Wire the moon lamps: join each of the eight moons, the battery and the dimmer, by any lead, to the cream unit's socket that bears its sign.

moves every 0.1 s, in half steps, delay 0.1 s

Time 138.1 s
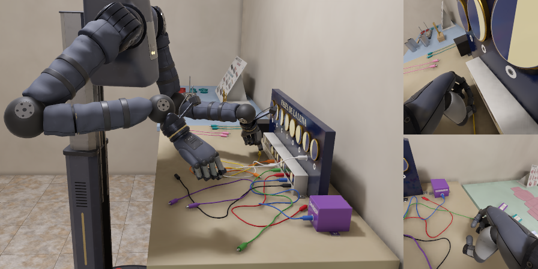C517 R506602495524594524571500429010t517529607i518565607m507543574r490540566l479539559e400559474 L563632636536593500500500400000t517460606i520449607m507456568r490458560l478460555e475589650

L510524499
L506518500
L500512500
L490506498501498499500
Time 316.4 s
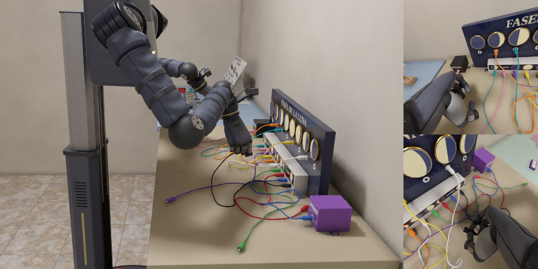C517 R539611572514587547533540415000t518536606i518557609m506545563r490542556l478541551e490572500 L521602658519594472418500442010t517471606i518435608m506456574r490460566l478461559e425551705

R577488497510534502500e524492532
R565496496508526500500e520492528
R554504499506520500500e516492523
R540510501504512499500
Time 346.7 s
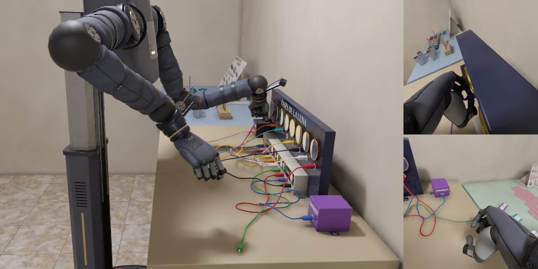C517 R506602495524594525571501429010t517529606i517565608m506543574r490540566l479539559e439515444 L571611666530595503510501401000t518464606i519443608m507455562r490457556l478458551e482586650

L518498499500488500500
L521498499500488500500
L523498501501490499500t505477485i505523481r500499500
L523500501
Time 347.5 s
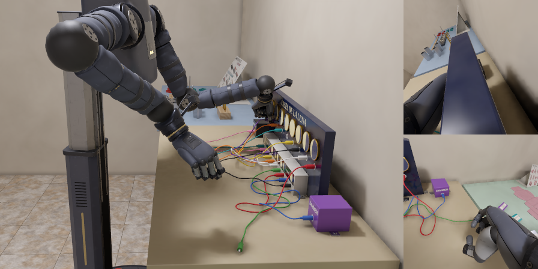C517 R505602495524594525571500430010t517529606i517565608m506543574r490540566l479539559e439515444 L575611666528596507521500402000t513463605i519442608m507455562r490457556l478458551e489584646

L513498502501508499500
L508498500499508499500
L503498500500506500500
L504498499500504500500
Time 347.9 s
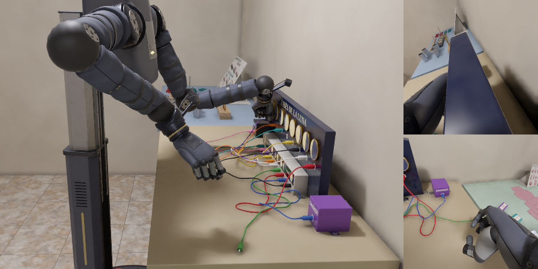C517 R506602495524594525571501429010t517529606i517565608m506543574r490540566l479539559e439515444 L575611666530595506518500402000t513463605i519443608m507455562r490457556l478458551e487585647

hold
L506498497500502500500
hold
L503500500500500500500
hold
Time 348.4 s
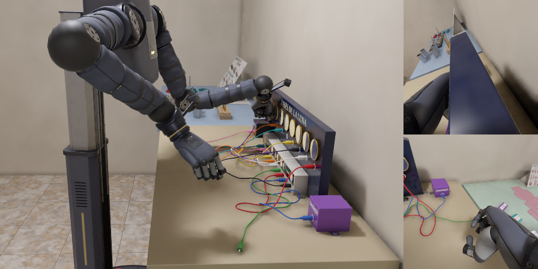C517 R506602495524594525571501429010t517529606i517565608m506543574r490540566l479539559e439515444 L574611666530595505516501401000t514463605i519443608m507455562r490457556l478458551e486585647

hold
L503500500
L501500501
hold
hold
hold
L500500500
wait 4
L503500500t503487492i503514491
L506498500t500499499i500502499
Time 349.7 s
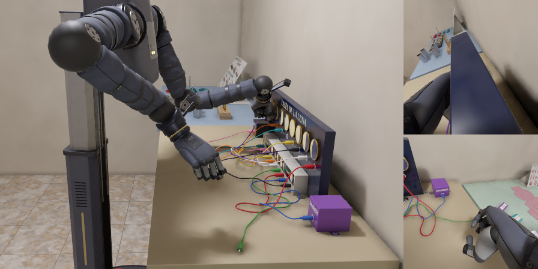C517 R506602495524594525571501429010t517529606i517565608m506543574r490540566l479539559e439515444 L574611666530595505516501401000t515464605i519443608m507455562r490457556l478458551e486585647

Lt500501500i500499500
Lt500503500i500498500
L504500499t501504500i500497500
Lt501506501i500494500m500501502r500501502l500501501
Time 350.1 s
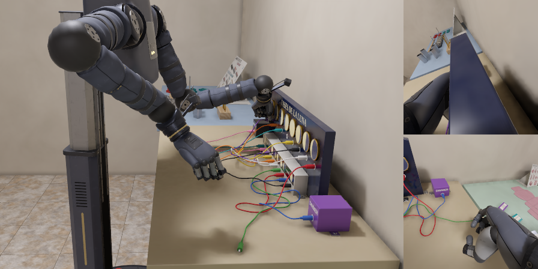C517 R506602495524594525571501429010t517529606i517565608m506543574r490540566l479539559e439515444 L575610666530595505516501401003t514466605i518440609m507455562r490457556l478458551e487585647

Lt502504501i499494499m500501506r500502503
Lt502502501i499497499m500500507r500503505l501502505
Lm500500506r500501506l501501504
Lt501500500m500500506r500500504
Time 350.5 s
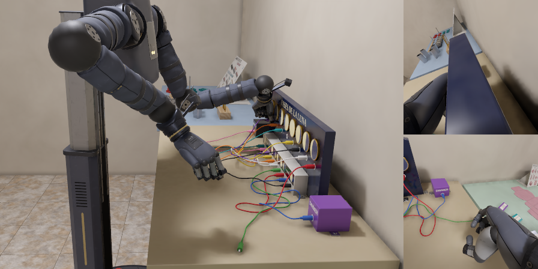C517 R506602495524594525571501429010t517529606i517565608m506543574r490540566l479539559e439515444 L575610666530595505516501401010t516471606i517435608m507456568r490459560l478460554e487585647

Lt501500500r500499503l500500502
Lm500500503r500500502
L496496501r500500502l500500502
L489486500
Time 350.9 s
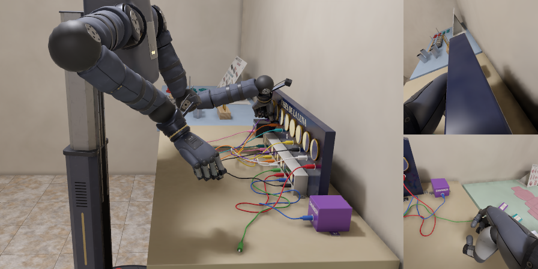C517 R506602495524594525571501429010t517529606i517565608m506543574r490540566l479539559e439515444 L575610666530595505516501401010t517471606i517435608m507456573r490459564l478461557e487585647

L475478499500502500500r500501501l500500502
L458472499500504500500r500501501
L441474495500508500500
L421482492500514500500
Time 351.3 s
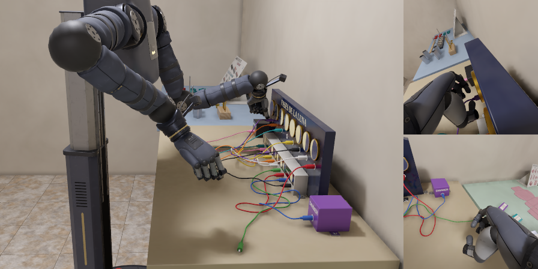C517 R506602495524594525571501429010t517529606i517565608m506543574r490540566l479539559e439515444 L568605666530595505514501401010t517471606i517435608m507456574r490460566l478461559e483586648

L416490475500522500500e416520521
L428498447500528500500e422516513
L446506422500530500500e438512498
L466510406500532500500e454508489
